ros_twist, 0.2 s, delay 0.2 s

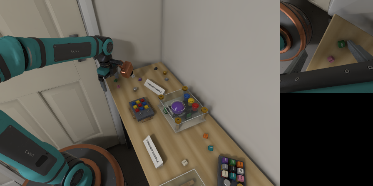R 451 212 23, 0 0 -100, 88 47 0, 106. Camera 212 -483 632, 36 61 -70, 82 -57 -7

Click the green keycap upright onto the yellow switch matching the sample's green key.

twist: {linear: {x: 0.000, y: 0.000, z: 0.000}, angular: {x: 0.00, y: 0.00, z: 0.00}}
gripper: {position: 0.106}
